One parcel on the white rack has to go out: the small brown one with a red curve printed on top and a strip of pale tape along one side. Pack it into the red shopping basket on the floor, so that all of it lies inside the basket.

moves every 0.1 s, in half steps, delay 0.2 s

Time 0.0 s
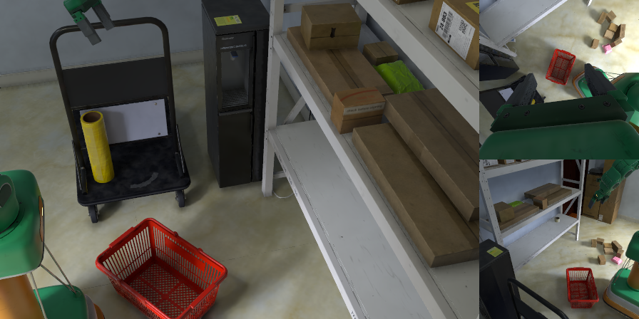C541 R409694602546587482482489402094e360611553

hold
R515502499505506497500
R538506496512514494500
R565512494518524492500
R592518490527536488500
R609522488532542485500
R618524486536544486500
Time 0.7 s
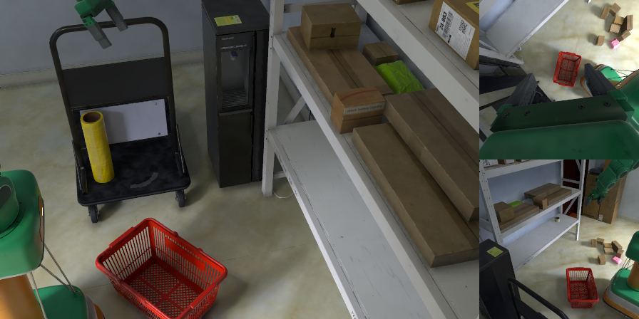C541 R419696601548586484468501405094e363612553

R620524486538546484500
R620524486538546484500
R622524487540546486500
R622524487542544487500
R620526486542544487500
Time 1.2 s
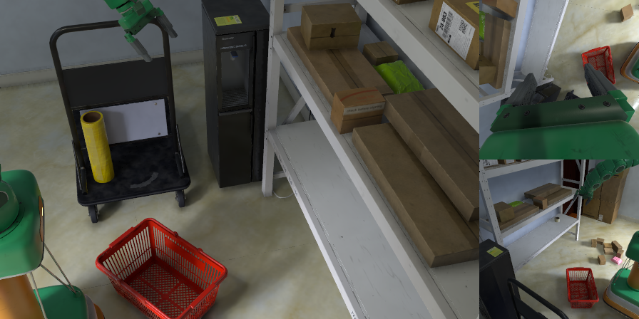C541 R452703598554584492434536434094e377617554

R622524485542544487500
R624522487544544487500
R622524487545542490500
R622524487545542490500
R620522486545542490500
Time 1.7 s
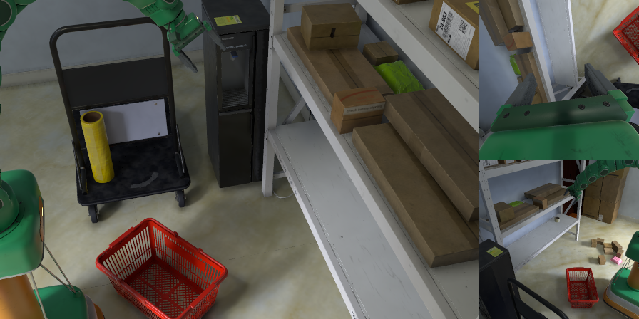C541 R486710595560580499421559486094e396624557

R622526487547542492500
R622522487547540492500
R622522488547540492500
R620524486548540495500
R620522486548538495500
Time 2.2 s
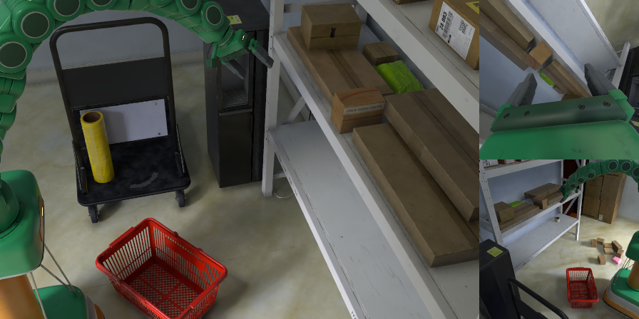C541 R520716591565575507430557543094e420636556

R622524487548538495500
R617526491550538495500
R612530495548536496500
R600540500544532498500
R589542506540528497500
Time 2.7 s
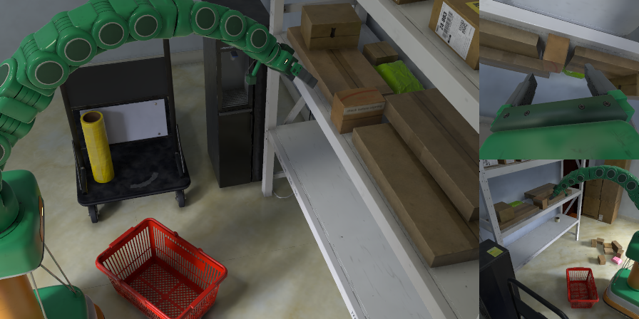C541 R553723588570570514456528585094e445652553

R568540509531522497500
R546532506523514497500e526558510
R526516504515508497500e513536507
R508512502e503516505
R502504500e500504502
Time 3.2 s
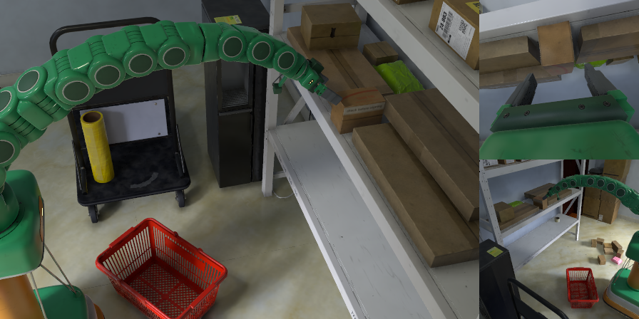C541 R572733590573565519474501597094e460672554

Re500500502
hold
hold
R502504500
R512516503
R521528505
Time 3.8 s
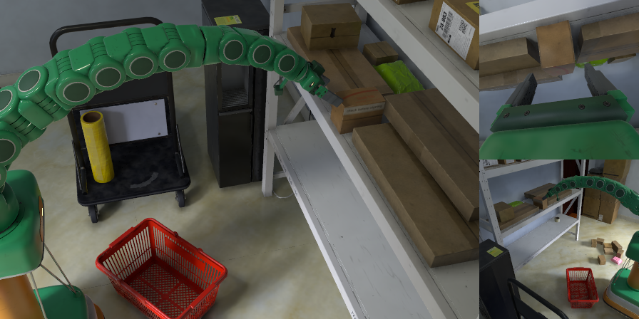C541 R572734590574564519475500597094e461674555

R527530506
R531526509
R531528509
R527522506
R516514502
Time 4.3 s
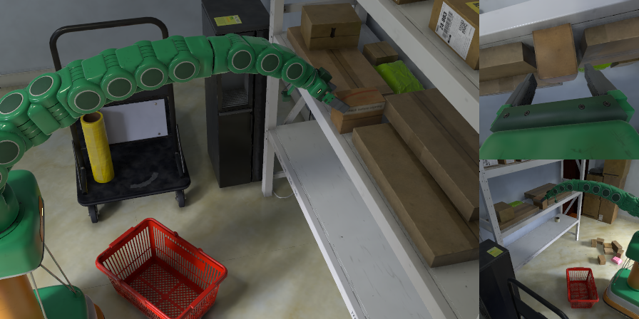C541 R579741592574565519475500597094e466684557

R508506500
hold
hold
R500498500500500498460
R500500500500500500460
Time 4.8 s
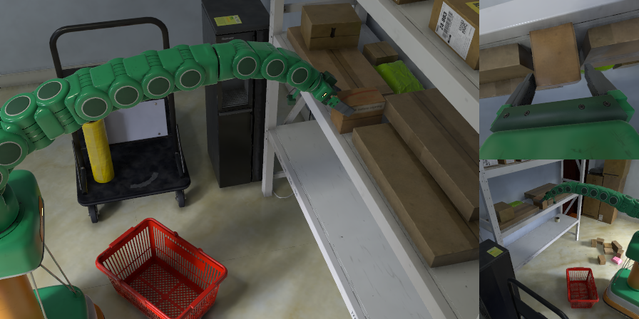C541 R582744593574565519476500597094e469691558

R500500500500500500460
R500500500500500500490
R500496500500500502490
R494482499499500504490
R490462498499500506500
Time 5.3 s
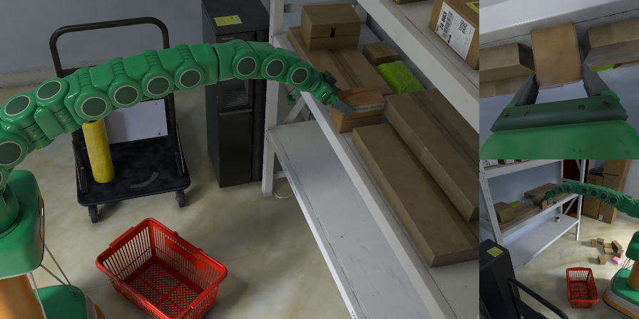C541 R582744593574564519476500597082e469691559

R486448497499500504500
R480444496499500506500
R471446493498500508500
R459454491498500508500
R455464490498500508500
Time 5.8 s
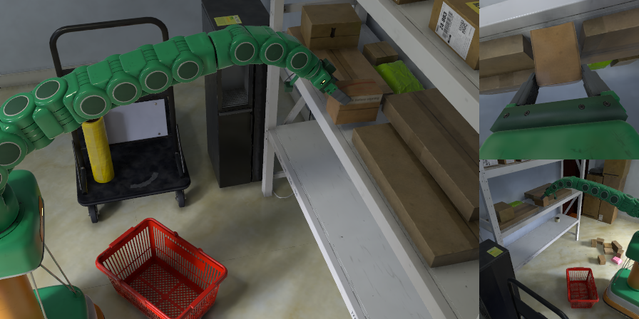C541 R578733591569570517476500597082e468685558

R459472491498500508500
R477488495
hold
hold
hold
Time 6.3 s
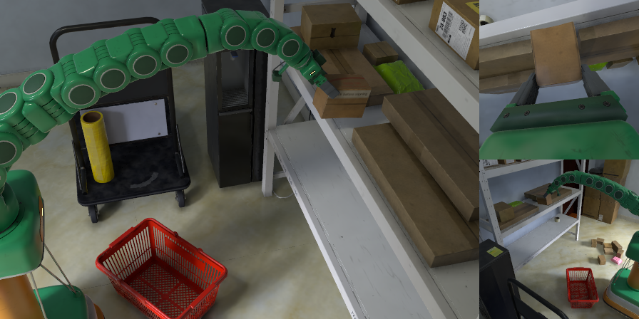C541 R569727589565575516476500597082e462671555

hold
hold
R500494500
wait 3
R476496497500500502500
R448496492501502506500
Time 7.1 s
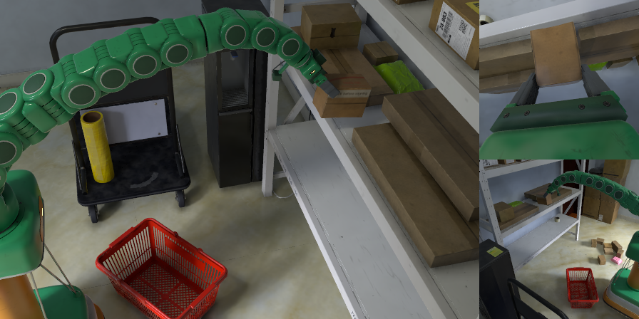C541 R569727589565575516476500597082e462671555

R425494487502502511500
R411494484503502515500
R402498482502504517500
R396502481504506517500
R393524482504506517500
